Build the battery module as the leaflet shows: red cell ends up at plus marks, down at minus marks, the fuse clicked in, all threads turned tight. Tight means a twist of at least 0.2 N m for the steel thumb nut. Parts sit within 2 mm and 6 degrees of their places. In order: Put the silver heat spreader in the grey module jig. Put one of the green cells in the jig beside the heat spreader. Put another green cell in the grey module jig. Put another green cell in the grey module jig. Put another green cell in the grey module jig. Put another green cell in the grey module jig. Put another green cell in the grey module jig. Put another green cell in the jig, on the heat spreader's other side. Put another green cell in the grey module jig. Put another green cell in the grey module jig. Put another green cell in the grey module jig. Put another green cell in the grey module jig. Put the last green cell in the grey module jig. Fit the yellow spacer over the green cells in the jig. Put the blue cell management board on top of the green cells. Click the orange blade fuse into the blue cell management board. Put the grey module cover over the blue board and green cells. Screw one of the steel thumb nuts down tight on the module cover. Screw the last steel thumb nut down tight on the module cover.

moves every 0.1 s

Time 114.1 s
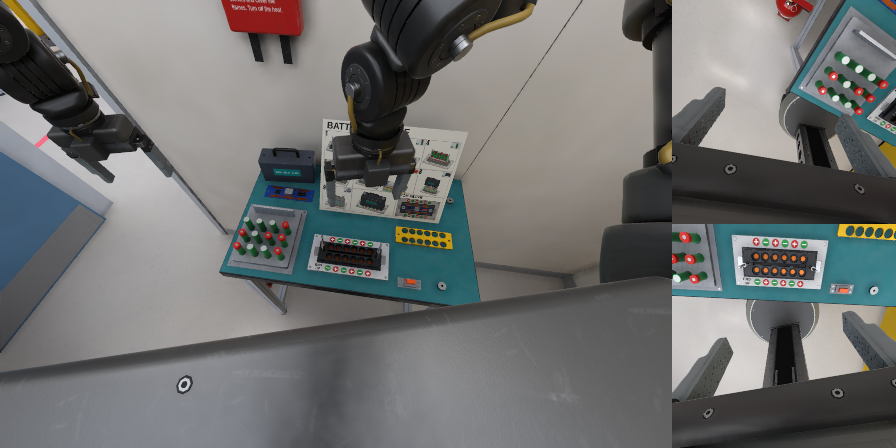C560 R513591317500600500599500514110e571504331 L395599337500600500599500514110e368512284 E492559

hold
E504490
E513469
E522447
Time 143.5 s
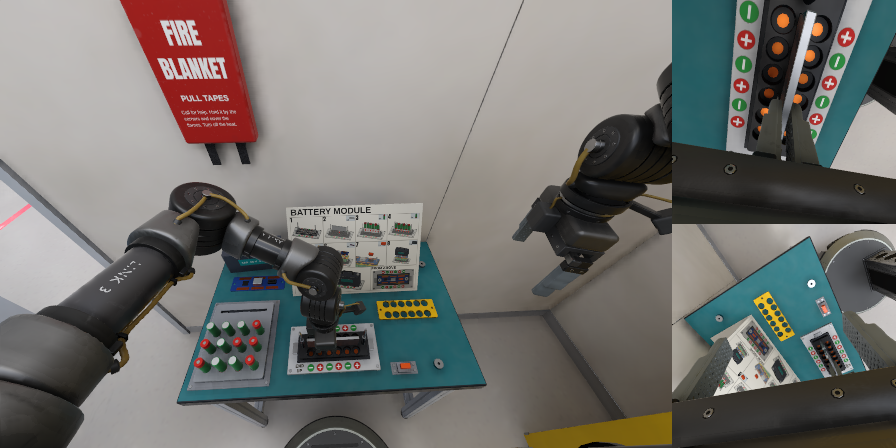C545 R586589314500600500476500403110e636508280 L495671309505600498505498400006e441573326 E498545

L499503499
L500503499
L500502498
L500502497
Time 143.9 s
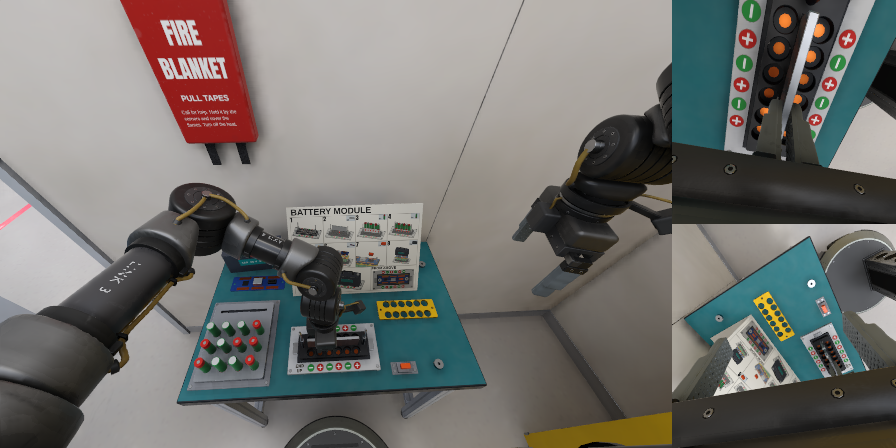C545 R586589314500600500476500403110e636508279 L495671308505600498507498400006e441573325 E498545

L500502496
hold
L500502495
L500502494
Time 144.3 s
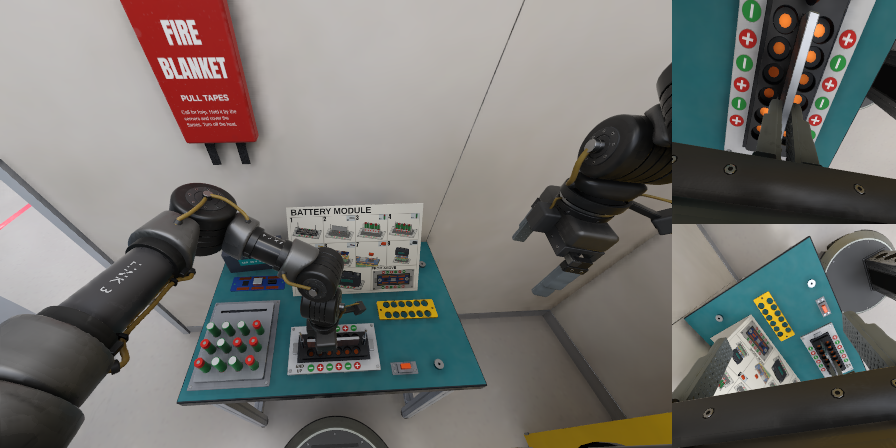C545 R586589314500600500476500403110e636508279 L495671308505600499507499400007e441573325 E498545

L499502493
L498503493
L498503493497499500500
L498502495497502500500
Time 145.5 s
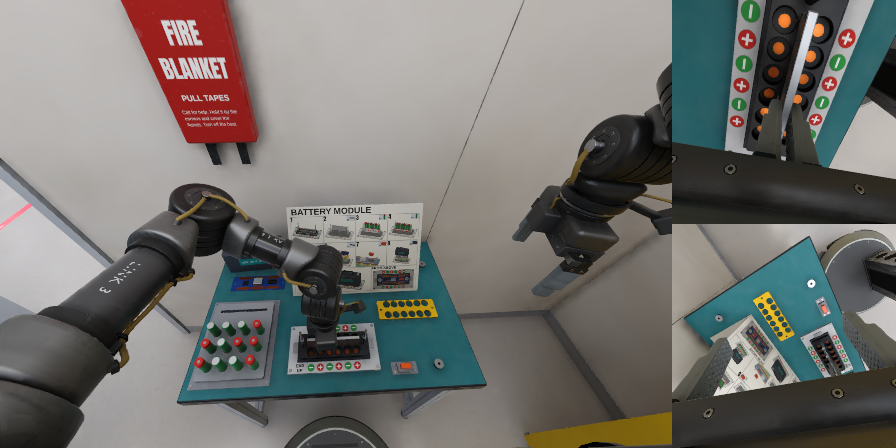C545 R586589314500600500476500403110e636508280 L495671309505600498506497400006e441573326 E498545

L499502501
L499503502
hold
L499502503
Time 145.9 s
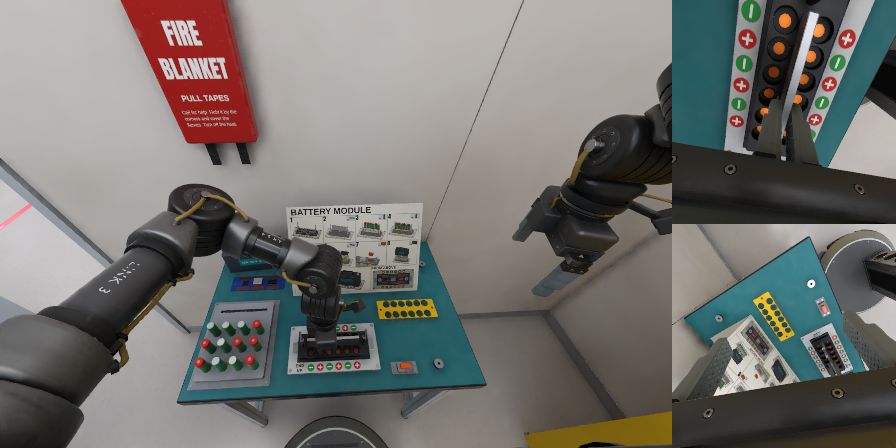C545 R586589314500600500476500403110e636508280 L495671309505600497507497400006e440573326 E498545

hold
hold
L499503504
hold
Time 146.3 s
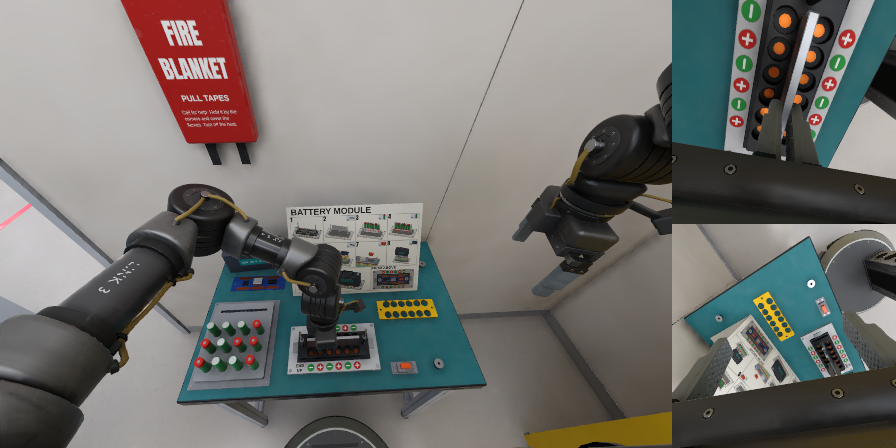C545 R586589314500600500476500403110e636508280 L495671309505600496507496400006e440573326 E498545

L498502504
L499502504
hold
L499503505
hold
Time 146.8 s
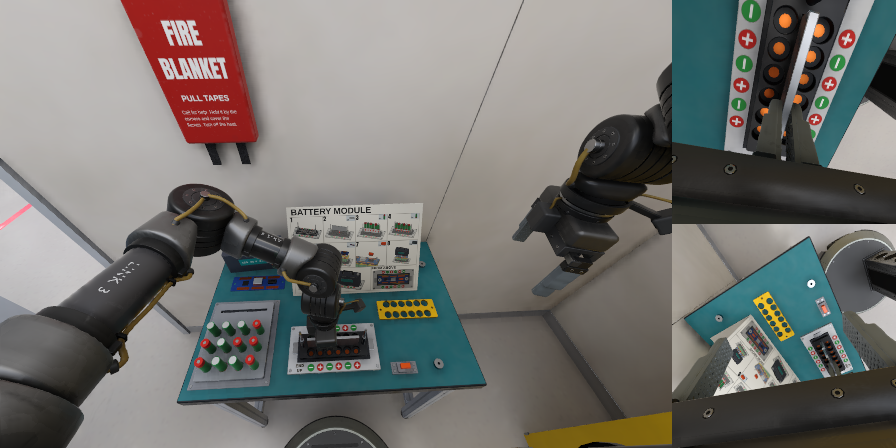C545 R586589314500600500476500403110e636508280 L495671309505600496507496400006e440573326 E498545

L499502504
hold
hold
L498503505
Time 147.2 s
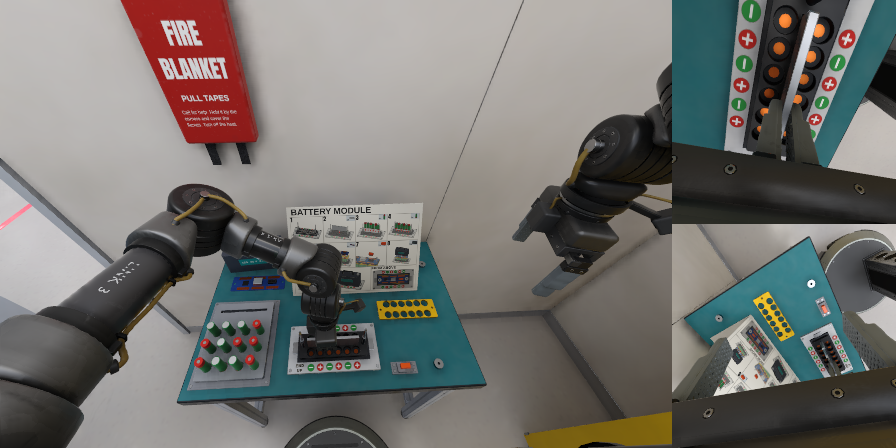C545 R586589314500600500476500403110e636508280 L495671309505600496507496400006e440573326 E498545

L499502504
L498502504
hold
L498503505
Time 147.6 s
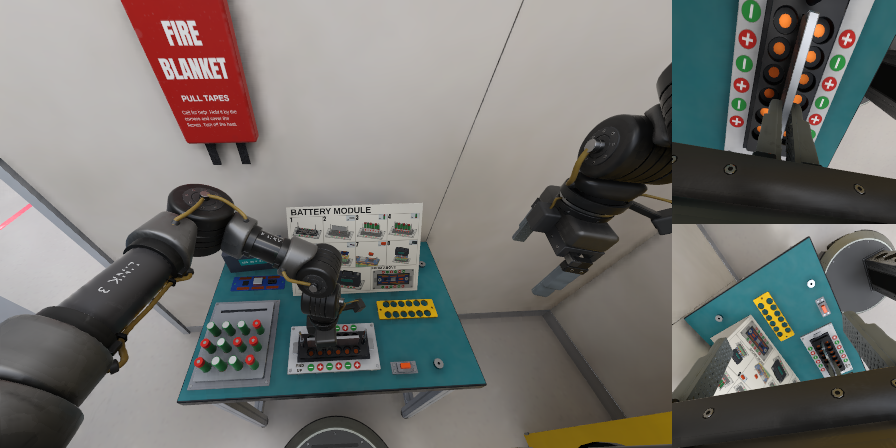C545 R586589314500600500476500403110e636508280 L495671309505600496507496400006e440573326 E498545

L497503505
hold
L498502505
L497502506
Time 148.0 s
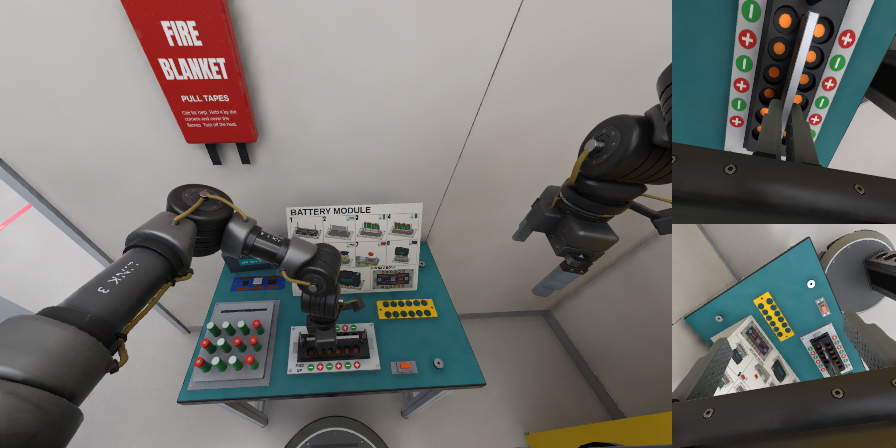C545 R586589314500600500476500403110e636508280 L495671309505600496507496400006e440573326 E498545

L497503506
L498503506
hold
L499502505502499500500
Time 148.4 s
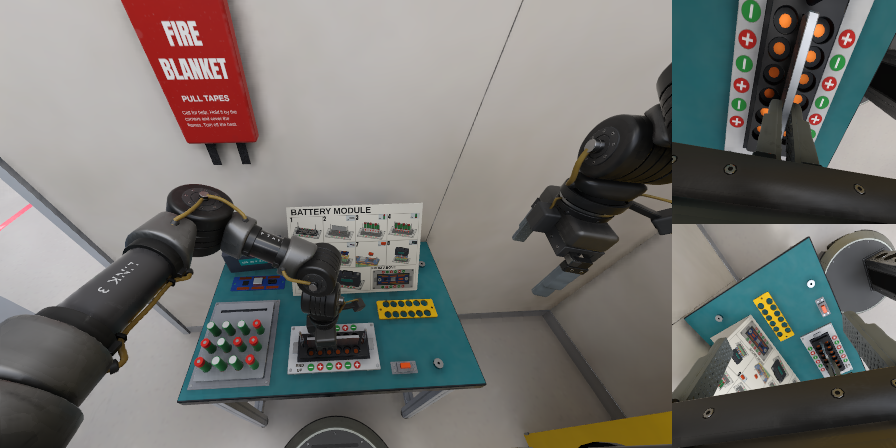C545 R586589314500600500476500403110e636508280 L495671309505600496507495400006e440573326 E498545

L499500504502501500500
L499499503502503500500
L500499502502504500500
L500500501
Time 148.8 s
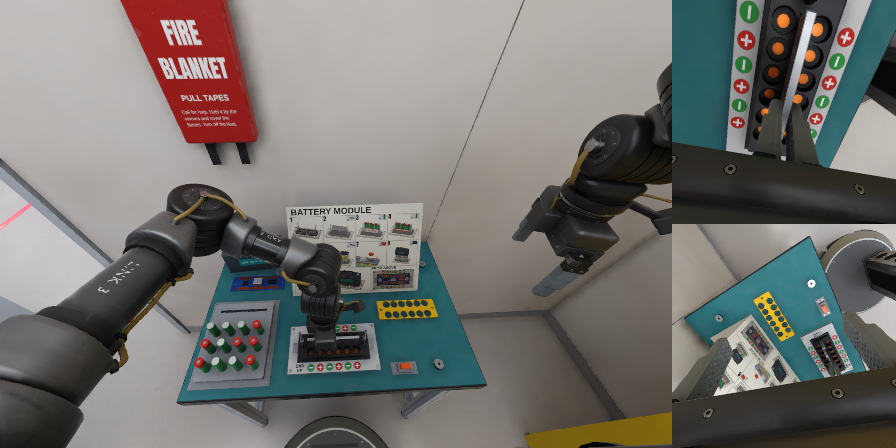C545 R586589314500600500476500403110e636508279 L495671309505600496504496400006e440573325 E498545

L500501501502501500500
L500503501501497500500
L500503501500495500500
L500503501500495500500
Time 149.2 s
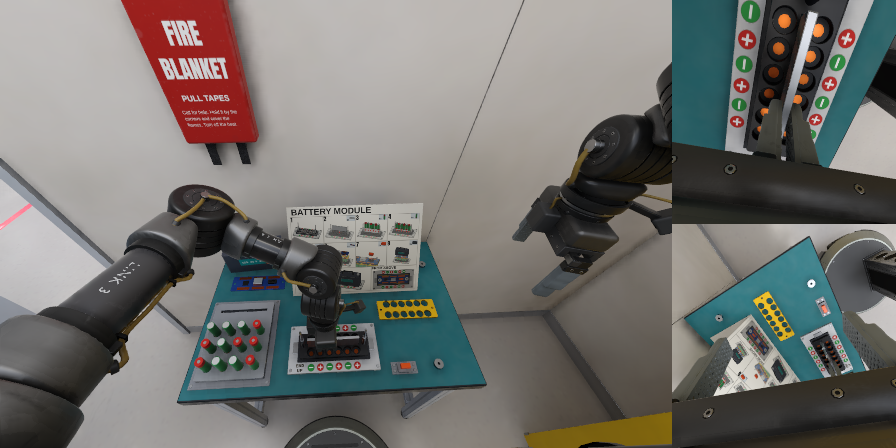C545 R586589314500600500476500403110e636508280 L495671309505600497506497400006e440574326 E498545

L500502501500497500500
L501502501500499500500
L500502500
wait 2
L500502499
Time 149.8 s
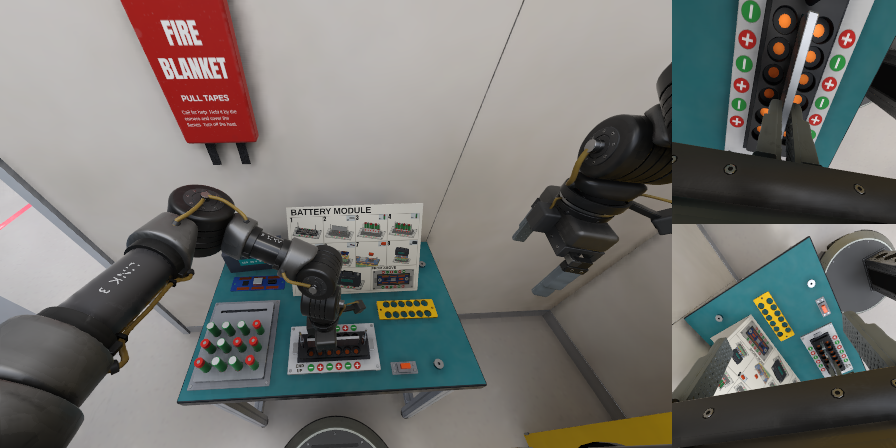C545 R586589314500600500476500403110e636508280 L495671309505600498506497400006e440574325 E498545

L499502498
L498503499
hold
L497502499
L496502499
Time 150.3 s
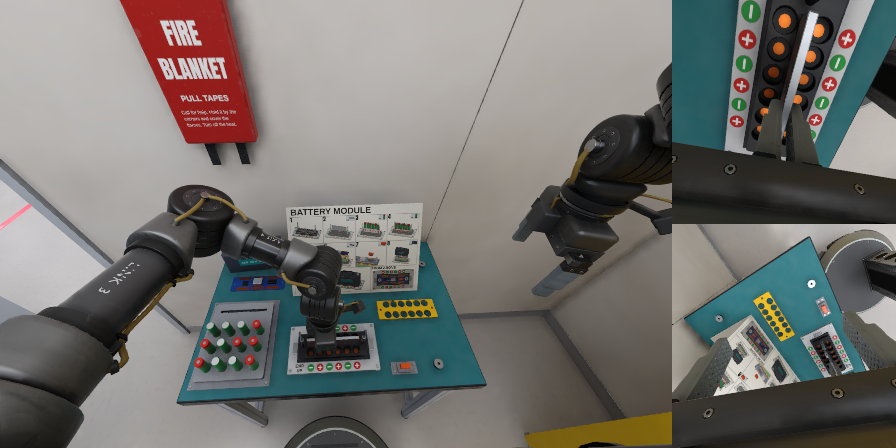C545 R586589314500600500476500403110e636508280 L495671309505600498506498400006e440574325 E498545

hold
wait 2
L499499500500500500500
hold
hold
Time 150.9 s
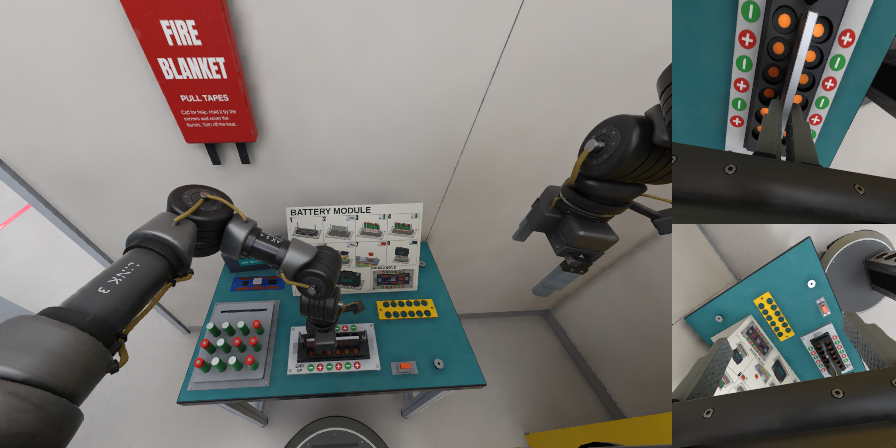C545 R586589314500600500476500403110e636508279 L495671308505600498506498400006e440574325 E498545

hold
L500499500500500500500
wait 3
L500500500500500500512
hold
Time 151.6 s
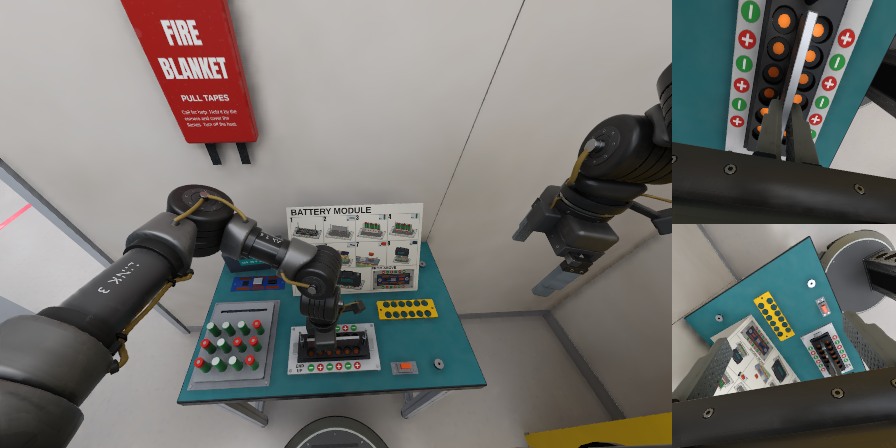C545 R586589314500600500476500403110e636508279 L495671309505600498506498400007e440574325 E498545

hold
hold
hold
L498496499500497501500
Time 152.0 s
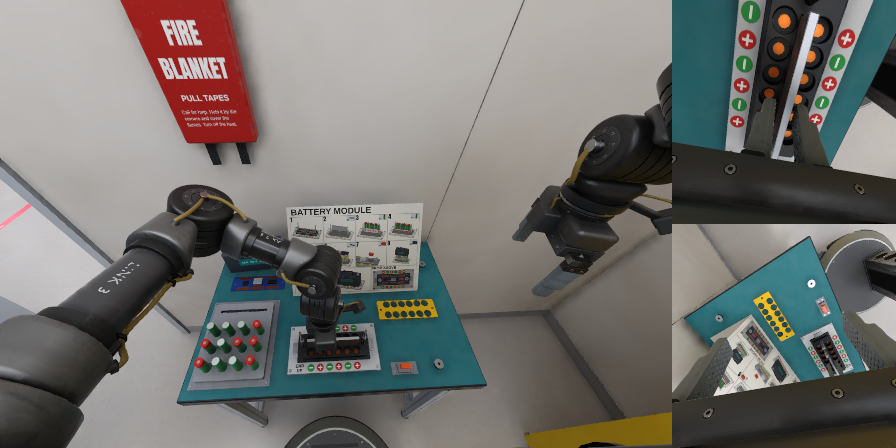C545 R586589314500600500476500403110e636508279 L495671309505600498506498400018e440574325 E498545

L497490499
L497476500499498500500
L498462500499499500514
L490455501
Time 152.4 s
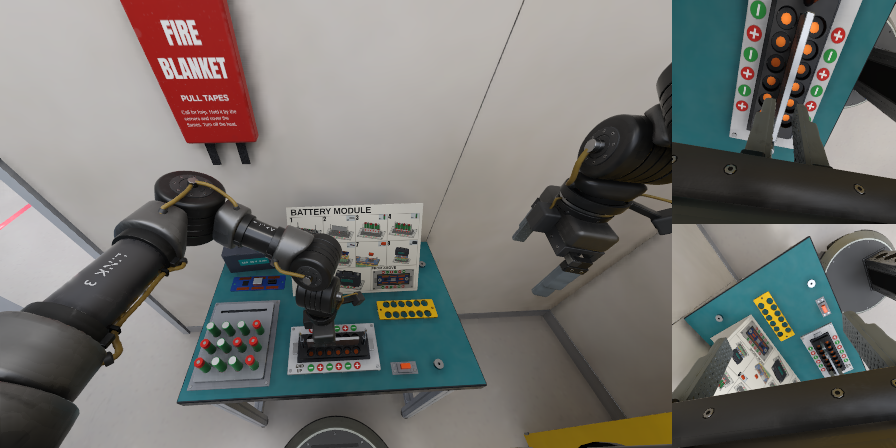C545 R586589314500600500476500403110e636508279 L494660308505600497509497400025e438567326 E498545

L477458502500500501500
L461472505e463471501
L449488507500501501500
L442499507500501502500
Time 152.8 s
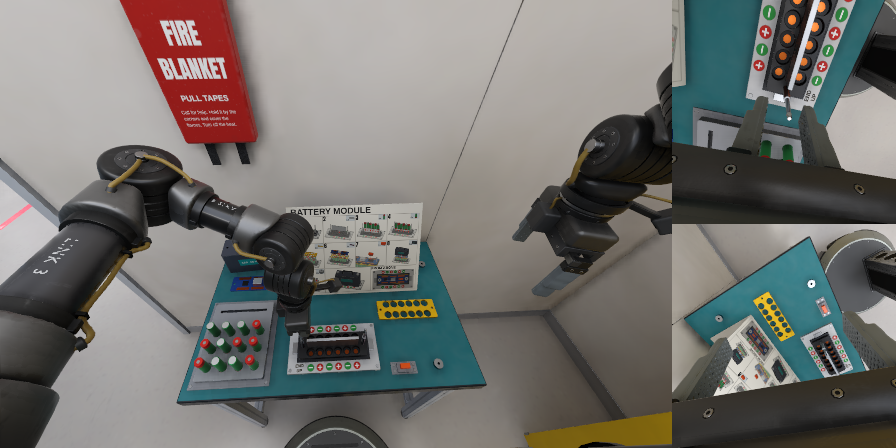C545 R586589314499600500476500403110e636508280 L478650311504600498508498400032e425556327 E498545

L441502507
L442503507501500502500
L442502508
L442502507501500502500
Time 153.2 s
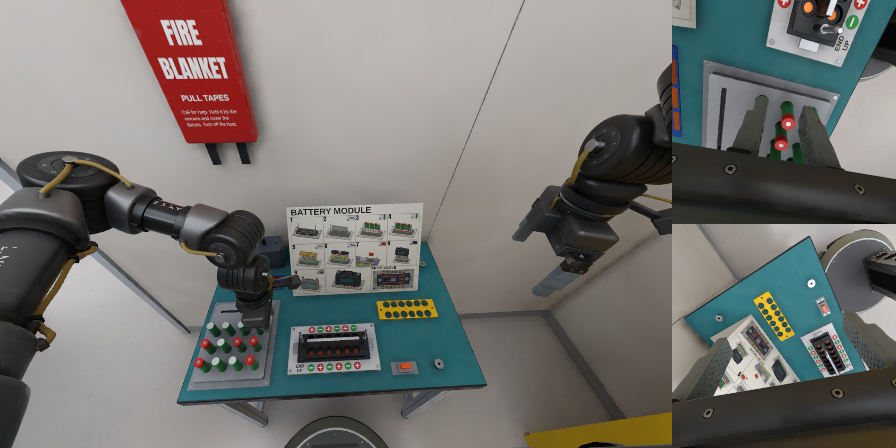C545 R586589314499600500476500403110e636508279 L455651313502600499508499400032e403556322 E498545

L441502507e447494477
L447509506500501502500
L455518506
L470524503
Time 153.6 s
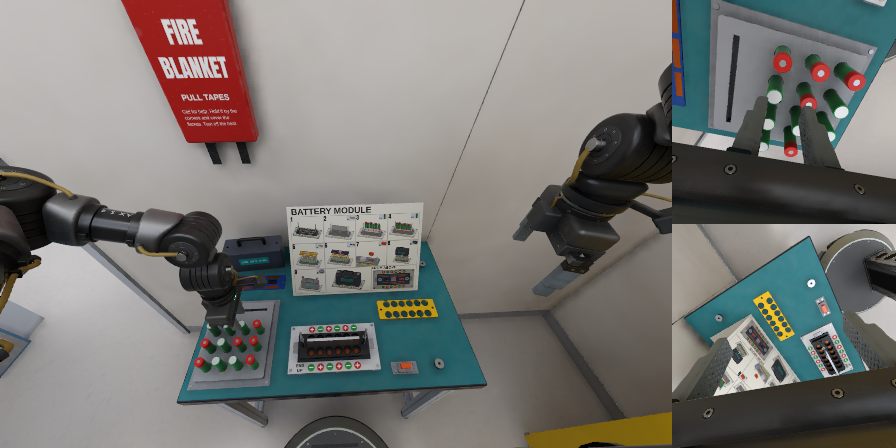C545 R586588314500600500476500403110e637508279 L435656316500600499508499400032e384556313 E498545

L485522502
L496514501
L500506500
hold
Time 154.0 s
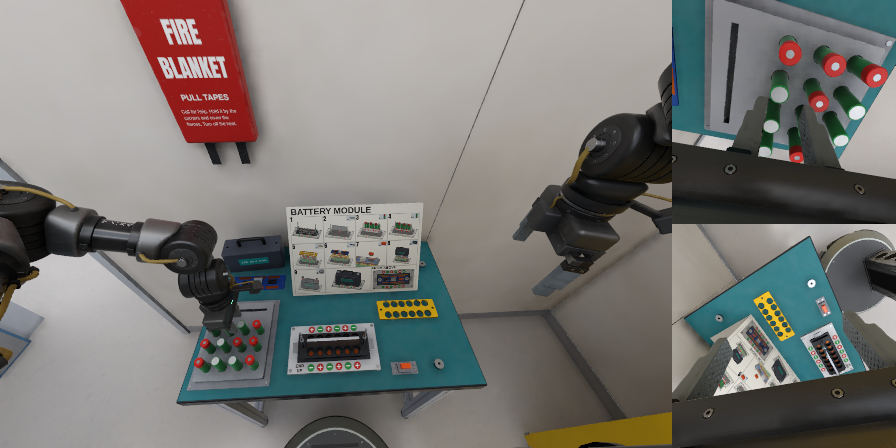C545 R586588314500600500476500403110e636508279 L433661316500600499507499400032e381560310 E498545

hold
hold
L501508502501500500500
L502515503501501500500
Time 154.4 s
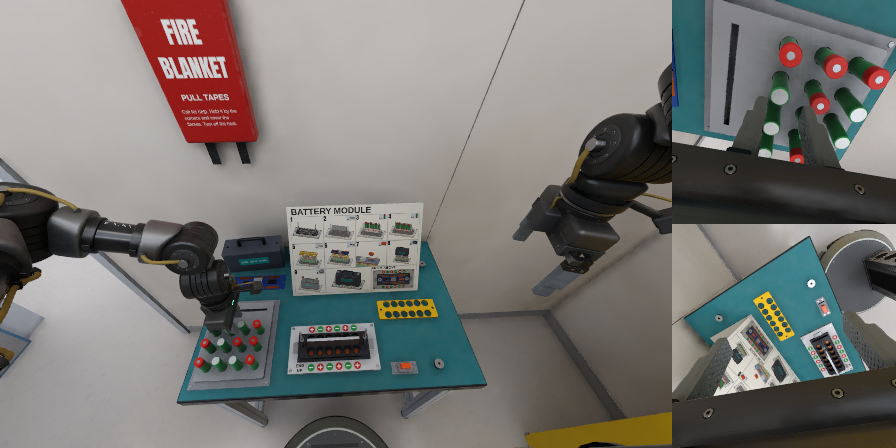C545 R586588314500600500476500403110e636508279 L433663317500600500508500400032e382561311 E498545

L503520503
L503518503500501500500
L502512502
hold
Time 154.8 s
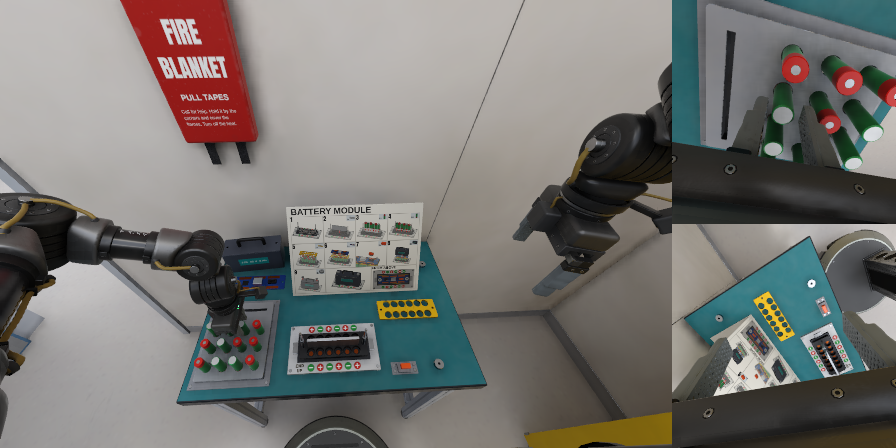C545 R586588314500600500476500403110e636508279 L434669317500600500506500400032e383566311 E498545

hold
hold
L500500500500501500478
hold
L500500500500500500500
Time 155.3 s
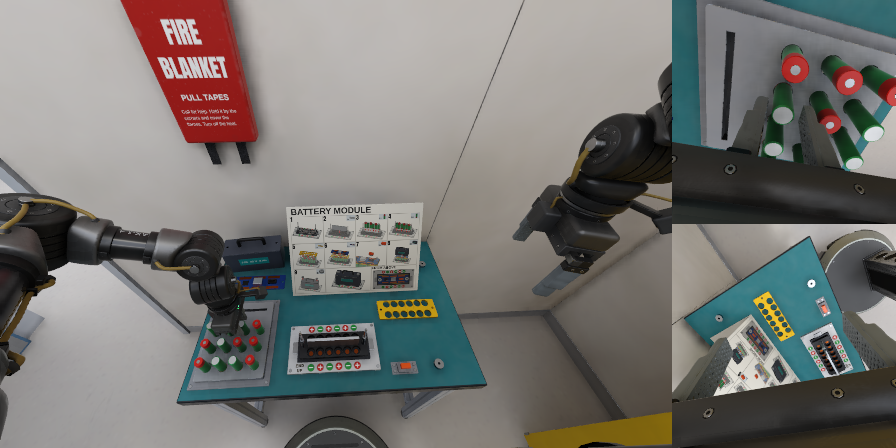C545 R586588314500600500476500403110e636508279 L434669317500600500505500400028e383567311 E498545

hold
hold
hold
L500496500
L500489500
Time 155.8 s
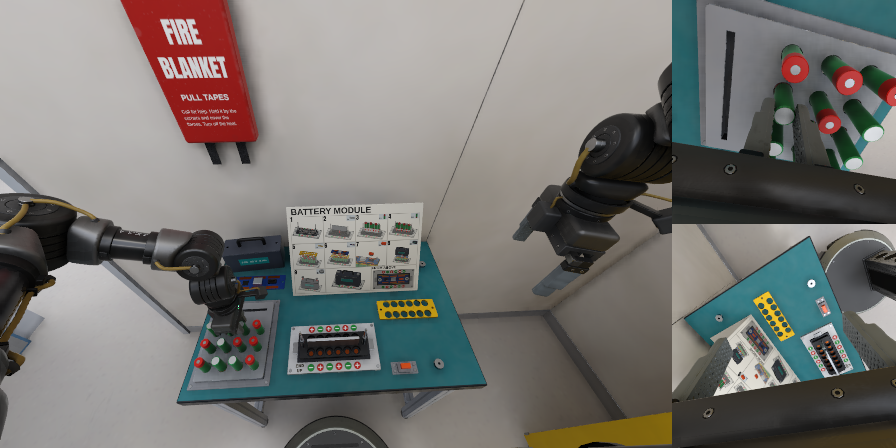C545 R586588314500600500476500403110e636508279 L434668317500600500506500400020e383566311 E498545

L500476500
L500464500e497470501
L504454500
L510449500
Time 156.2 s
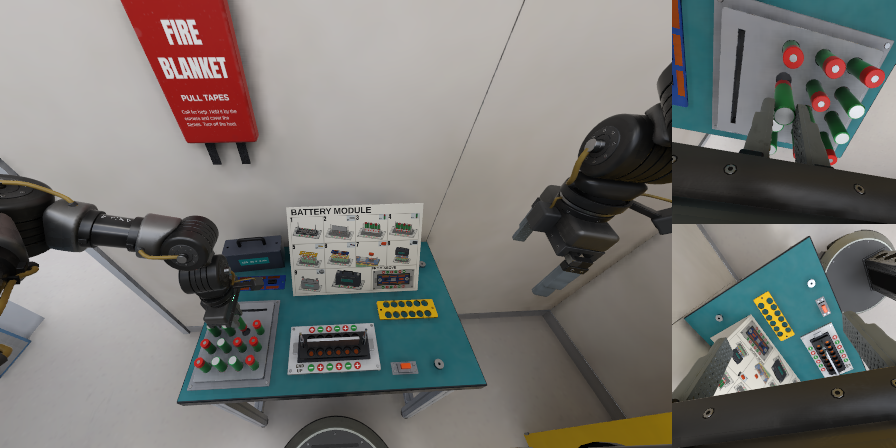C545 R586589314500600500476500403110e636508279 L435656318500600500506500400020e382556311 E498545

L523456499
L540471498
L553486497
L559494497e558497526
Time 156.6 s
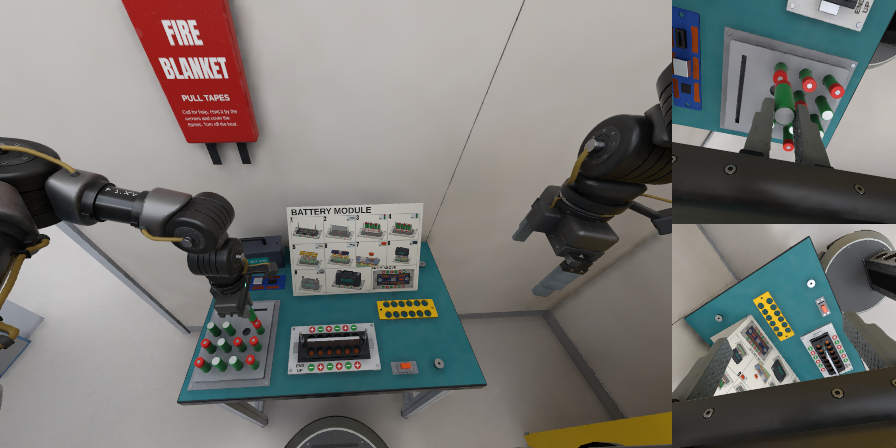C545 R586589314500600500476500403110e637508280 L448643317499600500506500400020e394548318 E498545

L559498497e559497523
L558499497
L558498497
L558500496
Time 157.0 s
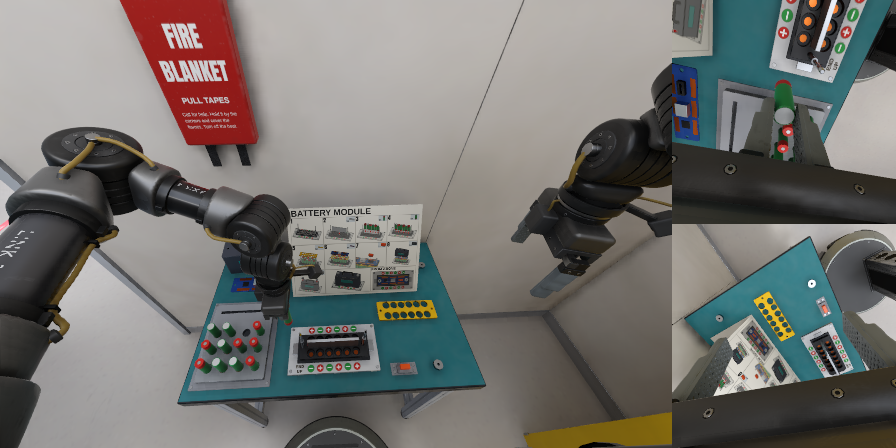C545 R586590314500600500476500403110e636508280 L471644316499600500506500400020e418549326 E498545

L557498497e556499506
L558499497e562489501
L558499497e562488497
L558498497
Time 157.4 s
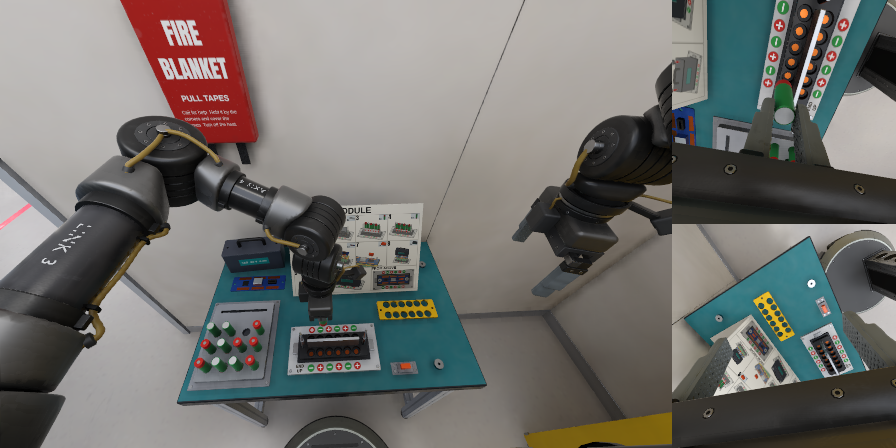C545 R586589314500600500476500403110e636508279 L494642315499600500506500400020e442545327 E498545

L553506497
L544519498
L530533499
L514542500
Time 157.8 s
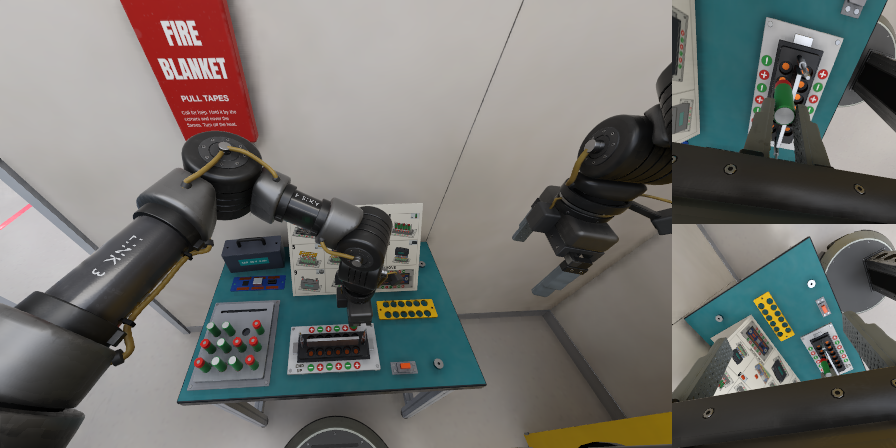C545 R586589314500600500476500403110e636508280 L513649314499600499506499400020e460552324 E498545

L502541500
L498532500
L498518500
L499508499
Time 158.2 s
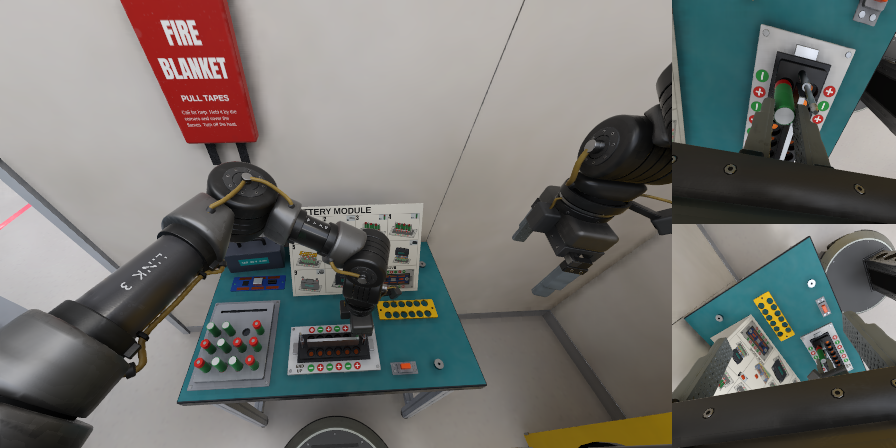C545 R586589314500600500476500403110e636508279 L514662314499600500506500400020e462562323 E498545

hold
L500500500
hold
L499500500
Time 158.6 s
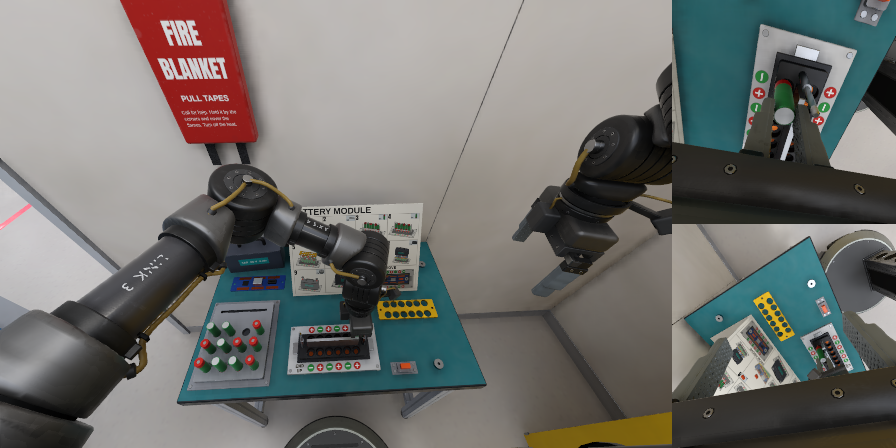C545 R586589314500600500476500403110e636508279 L513662314499600500506500400020e462562323 E498545

L499502499
L500503498
L500504499
L500504499
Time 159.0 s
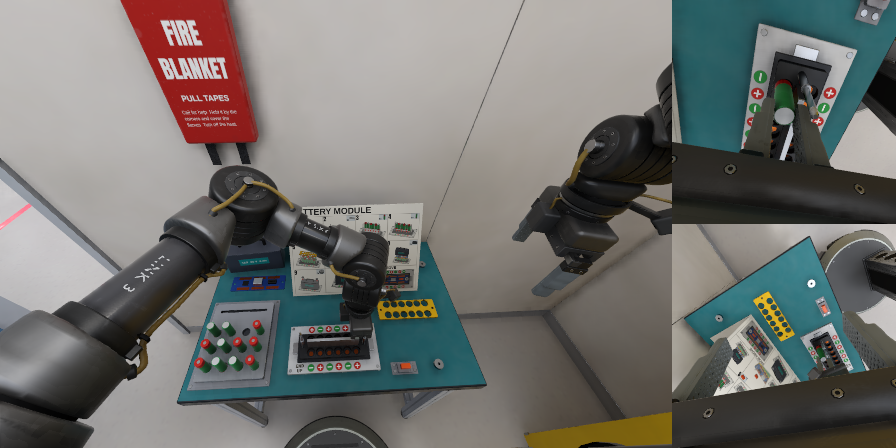C545 R586589314500600500476500403110e636508279 L513663314500600500506500400020e462563323 E498545

L500505500
L499506500
L499505500
L499504500
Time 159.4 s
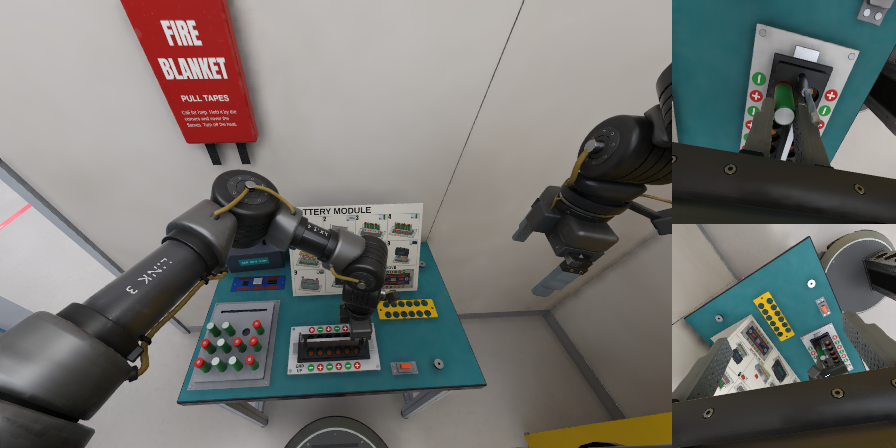C545 R586589314500600500476500403110e636508279 L513666313500600500506500400020e462565323 E498545

hold
L500501500
hold
hold
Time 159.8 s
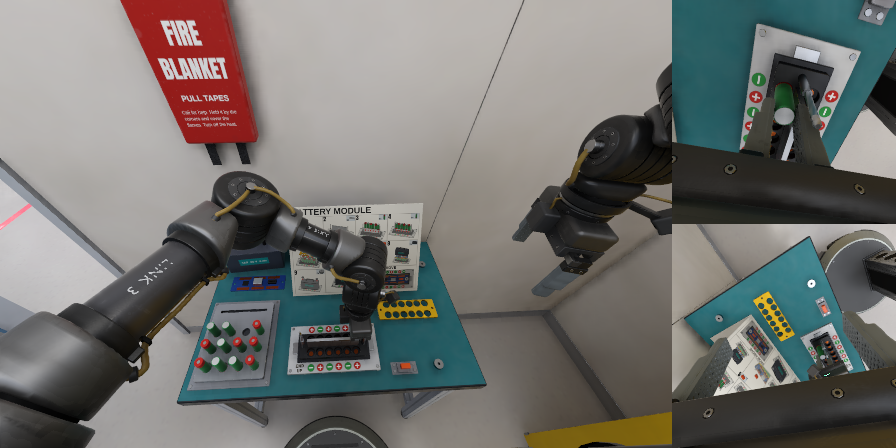C545 R586589314500600500476500403110e636508280 L513666313500600500506500400020e462566323 E498545

L500500500500500500510
L500500500500500500505
hold
hold
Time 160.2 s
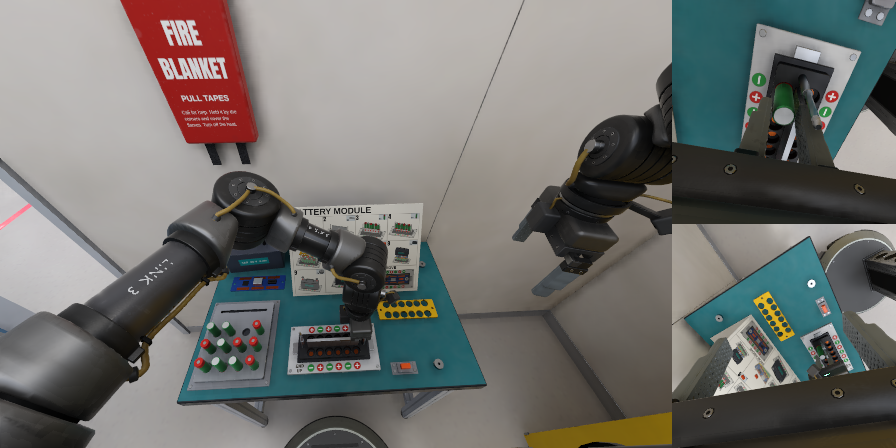C545 R586589314500600500476500403110e636508279 L513666313499600500506500400025e462566323 E498545

L499500500
hold
L500496500
L500488500
L499475500
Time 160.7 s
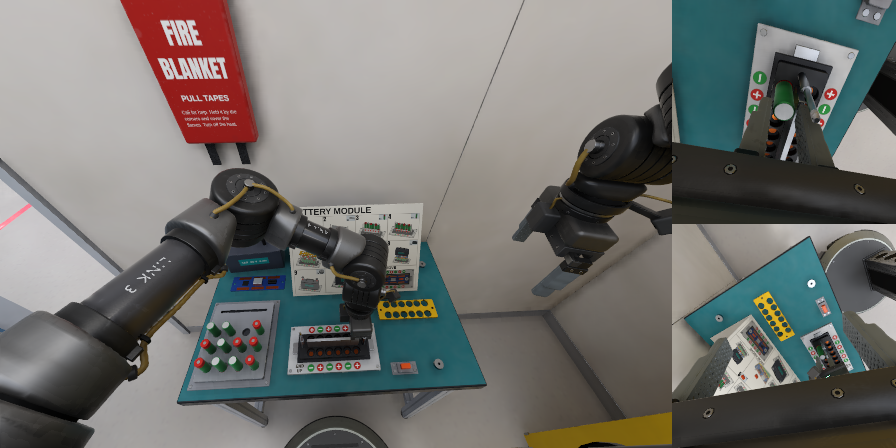C545 R586589314500600500476500403110e636508279 L513663313499600500506500400025e462564323 E498545

L495461499
L482460498500500500507
L462473497
L446488496500500500500
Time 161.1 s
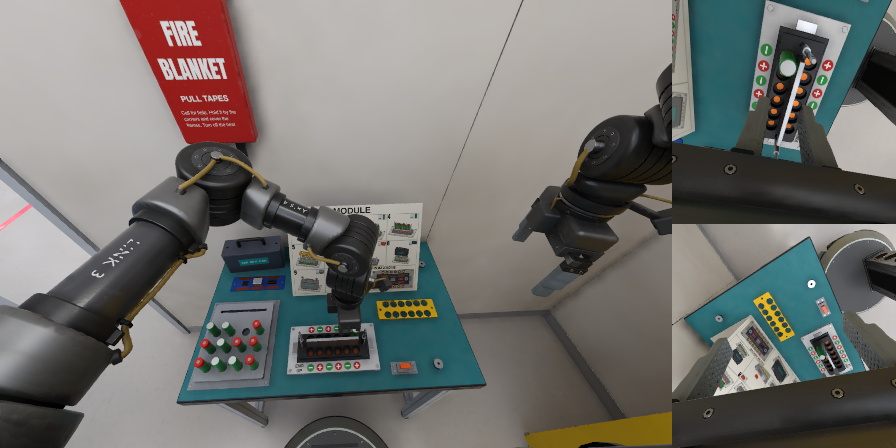C545 R586589314499600500476500403110e636508280 L503650313500600500506500400032e453555326 E498545

L439496495e446492507
L438498494
L439498494
L440499494
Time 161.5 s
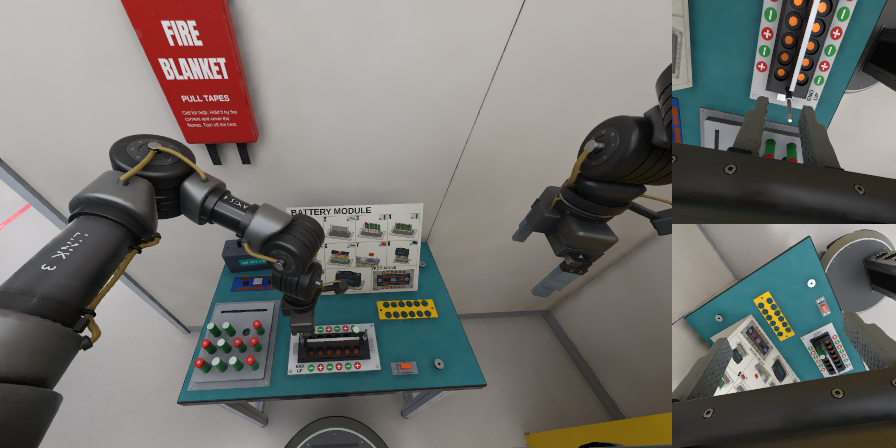C545 R586589314500600500476500403110e636508279 L480650310500600500506500400032e432552327 E498545

L440499494
L440499494e442496489
L439500495e440494485
L445508495
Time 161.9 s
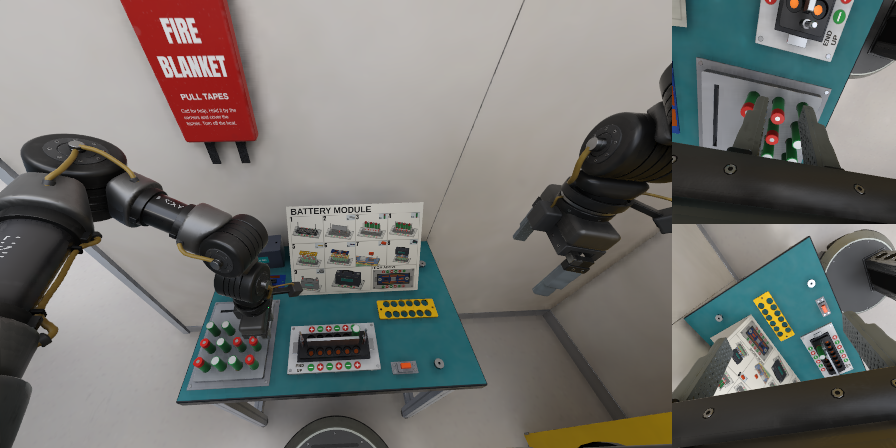C545 R586588314500600500476500403110e636508279 L456649308500600500506500400032e408551323 E498545

L455521496
L470530496
L485527499
L495518500
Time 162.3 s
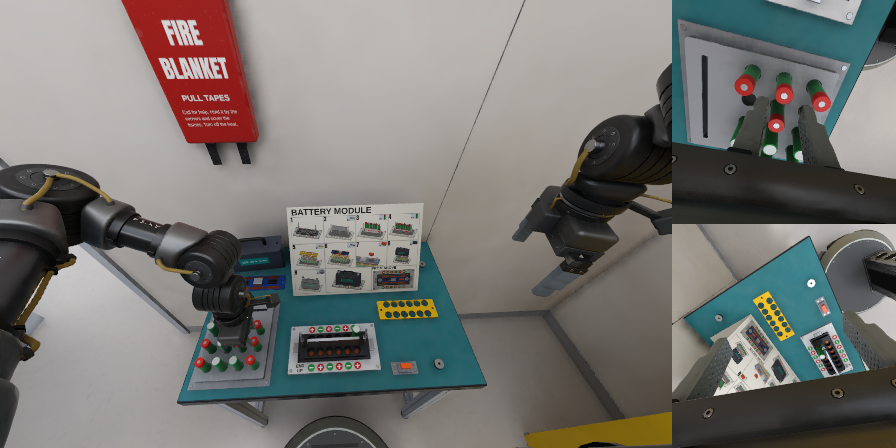C545 R586589314500600500476500403110e637508279 L445660307500600500506500400032e394559318 E498545

L500508500
hold
hold
hold
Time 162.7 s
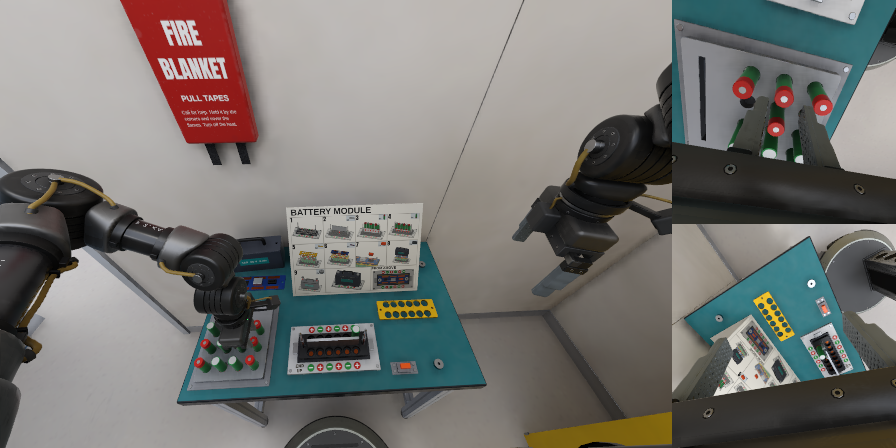C545 R586589314500600500476500403110e636508280 L445661307500600500506500400032e394561318 E498545

L500508500500501500500
L501516500
L501521500
L500519500
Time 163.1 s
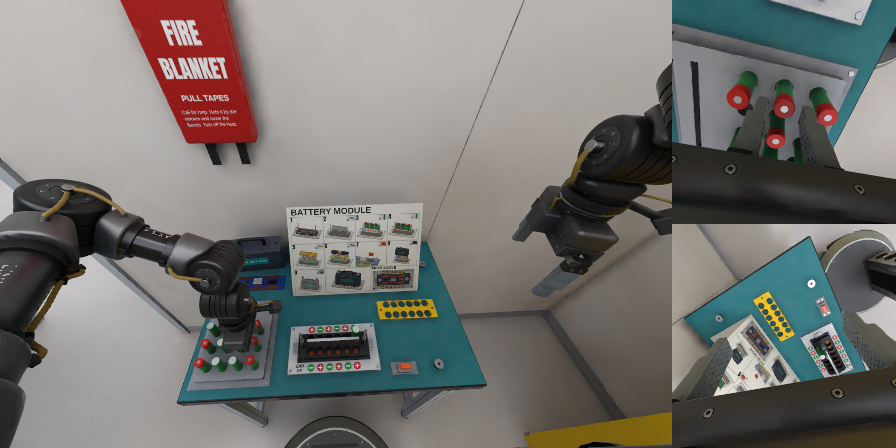C545 R586589314500600500476500403110e636508279 L445667307499600500505500400032e394565317 E498545

L500513499
hold
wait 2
L500500500500500500478
hold
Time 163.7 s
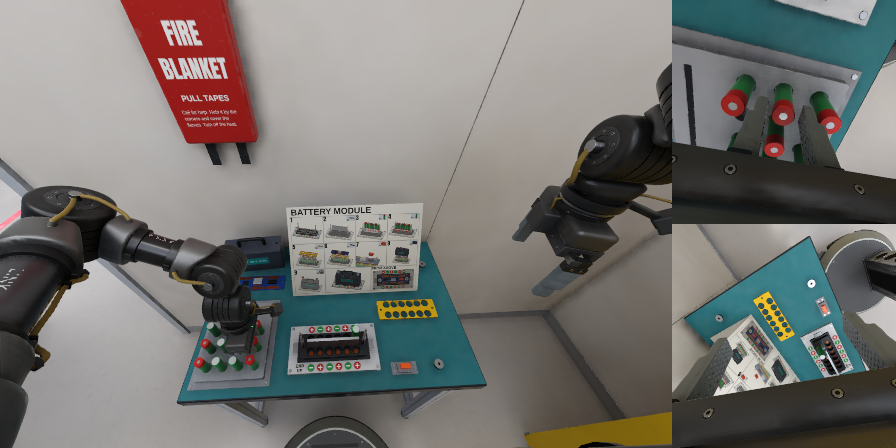C545 R586589314500600500476500403110e636508279 L445669307500600500505500400032e394568317 E498545

hold
hold
hold
hold
L500495500
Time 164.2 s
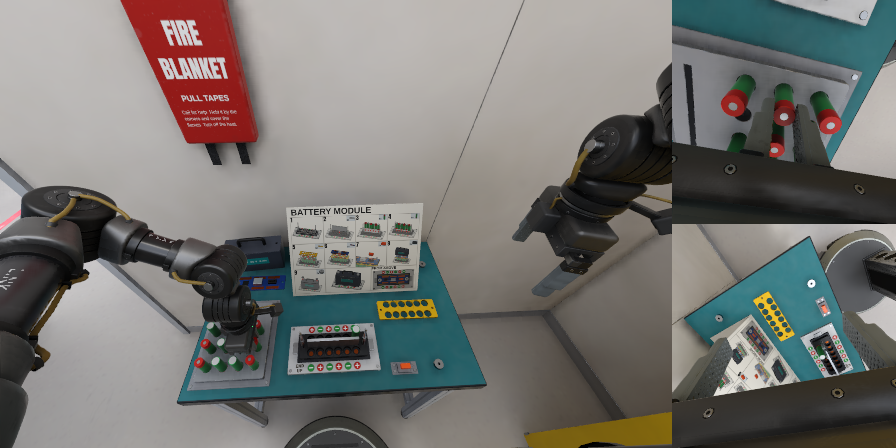C545 R586589314500600500476500403110e636508279 L445669307500600500505500400020e394568317 E498545

L500487500
L500474500e500476503
L500460500
L501447500
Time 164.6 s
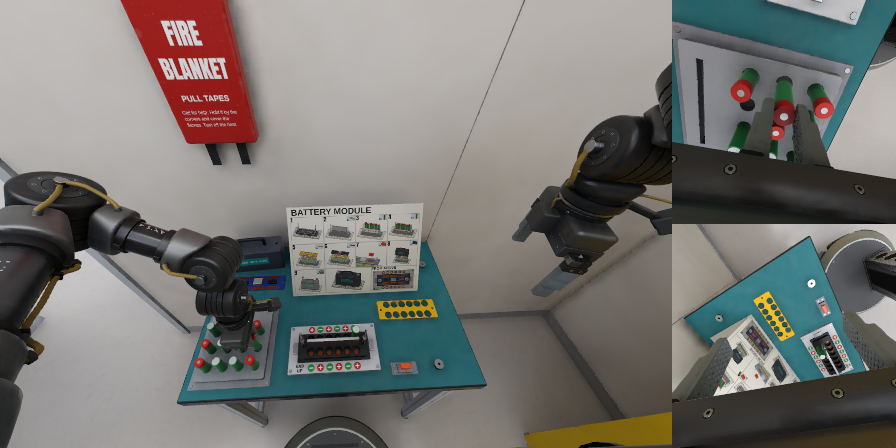C545 R586589314500600500476500403110e636508279 L445660307500600500505500400020e394560318 E498545

L501441500500500500500
L510444501
L526453502e527456506
L543469504e546468514
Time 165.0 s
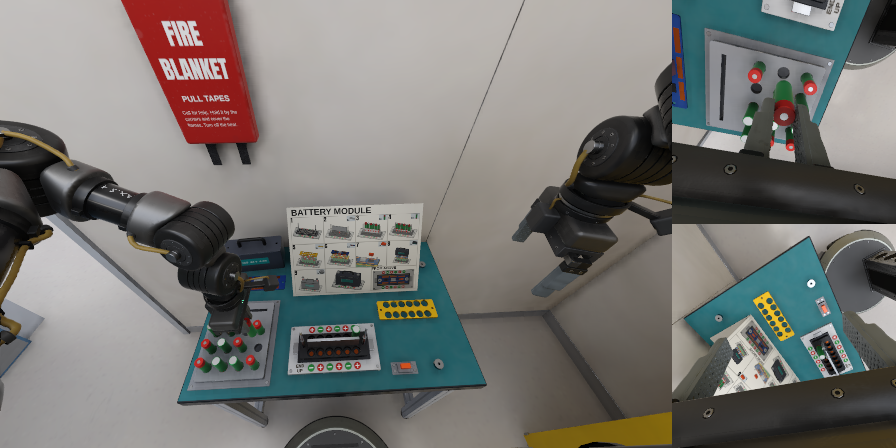C545 R586589314500600500476500403110e637508280 L450638308500600501505501400020e398541319 E498545

L556485505e558483517
L562496507
L563501506
L561501506
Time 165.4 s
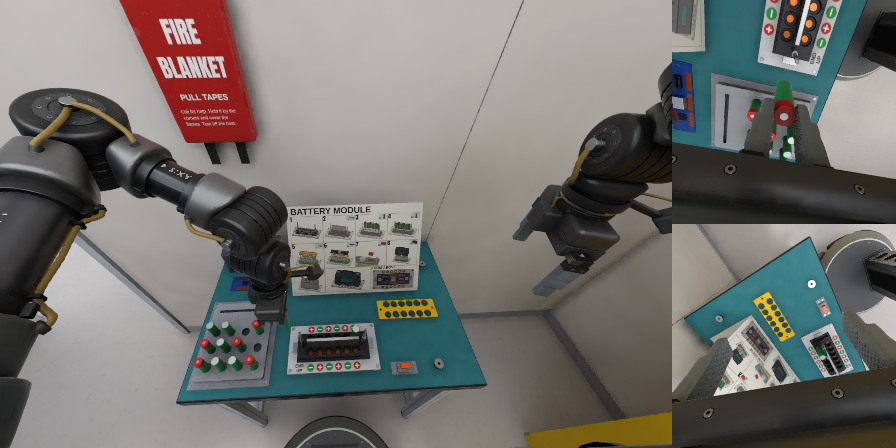C545 R586588314500600500476500403110e636507279 L472634310499600500505500400020e421537325 E498545

L562501505
L562503505e560505501
L561507505e557507498
L552517505e548515497
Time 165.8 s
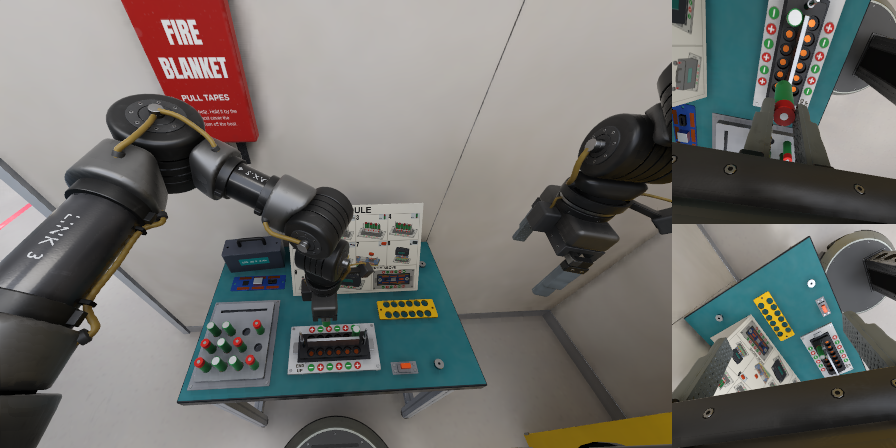C545 R586589314500600500476500403110e636508279 L497636312499600500505500400020e445539326 E498545

L537532504e536528498
L519545503e523535499
L505552501
L499547500
